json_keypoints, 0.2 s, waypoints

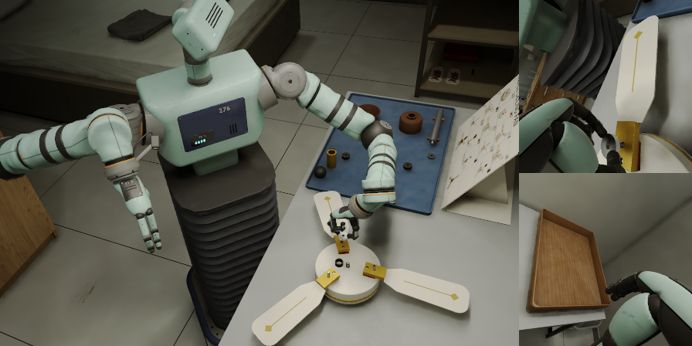R 471 -240 1231, 0 0 -100, 100 0 0, 81, tips 13 -10 103, 18 89 104, 3 90 105. L 420 220 903, 23 -14 -96, 82 56 12, 12, tips 15 -22 91, 14 -55 92, 5 -37 53. Base. Camera 1167 -215 1938, -71 21 -67, 37 92 -10
{"right": {"points": [470.5, -240.3, 1351.1, 420.4, -240.2, 1231.1, 521.0, -240.3, 1231.2], "thumb": [12.6, -10.3, 103.3], "index": [17.8, 89.0, 104.3], "middle": [3.4, 89.6, 105.3]}, "left": {"points": [392.5, 236.7, 1018.9, 433.5, 229.2, 905.3, 407.4, 211.1, 901.5], "thumb": [14.5, -21.5, 91.0], "index": [14.4, -55.0, 92.0], "middle": [5.3, -37.3, 52.9]}, "base": [0.0, 0.0, 0.000]}

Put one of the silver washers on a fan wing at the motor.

{"right": {"points": [470.1, -240.0, 1351.3, 420.1, -240.0, 1231.2, 520.7, -240.0, 1231.5]}, "left": {"points": [391.5, 236.5, 1016.6, 427.6, 225.6, 902.2, 411.3, 214.3, 899.9], "thumb": [14.4, -26.4, 88.1], "index": [15.6, -47.9, 88.8]}}
